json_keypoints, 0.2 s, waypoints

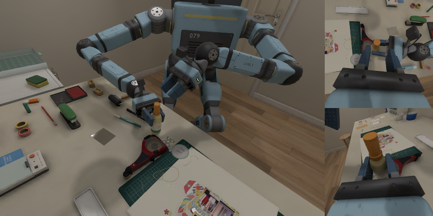R 667 -251 111, 83 54 -14, 55 -84 0, 34. L 638 -213 209, 42 -67 -61, -84 -54 0, 40. Camera 1094 -244 493, -79 2 -61, -2 100 6
{"right": {"points": [567.0, -315.5, 127.5, 651.7, -227.8, 111.0, 681.4, -273.3, 111.0]}, "left": {"points": [587.0, -132.6, 281.9, 612.3, -229.4, 209.1, 663.2, -197.1, 208.9]}}

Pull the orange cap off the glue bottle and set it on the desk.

{"right": {"points": [564.4, -312.1, 127.2, 650.8, -227.4, 110.9, 675.7, -264.7, 110.9]}, "left": {"points": [588.7, -138.0, 281.3, 614.3, -234.5, 208.1, 665.2, -202.2, 208.2]}}
